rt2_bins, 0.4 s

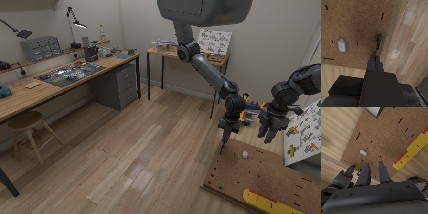R 196 -272 1025, 0 0 -100, -24 -97 0, 26. L 167 -116 899, 0 0 -100, -52 85 0, 4. Base. Camera -459 -547 1534, 41 73 -55, 87 -49 1

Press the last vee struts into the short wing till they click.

0 128 128 128 128 128 129 185 129 128 140 128 128 129 255 128 128 128
